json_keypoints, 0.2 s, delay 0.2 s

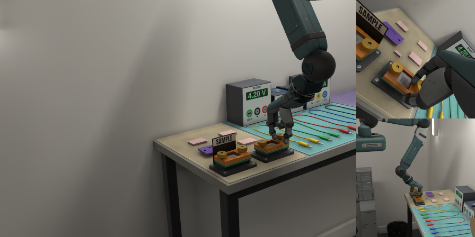R 361 -17 53, 0 0 -100, 99 -11 0, 16, tips 15 25 124, 15 68 125, 7 43 74. Camera -325 759 430, 80 -52 -29, -56 -82 -8
{"arm": {"points": [360.8, -16.9, 173.4, 343.5, -15.2, 53.3, 378.9, -19.0, 53.5], "thumb": [15.1, 25.1, 124.2], "index": [15.4, 68.1, 125.4], "middle": [6.6, 43.3, 74.0]}}

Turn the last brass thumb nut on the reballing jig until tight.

{"arm": {"points": [373.1, -59.0, 172.5, 355.8, -54.8, 52.6, 390.1, -62.8, 52.5], "thumb": [15.4, 25.3, 124.2], "index": [15.4, 67.9, 125.4], "middle": [6.6, 43.4, 74.2]}}
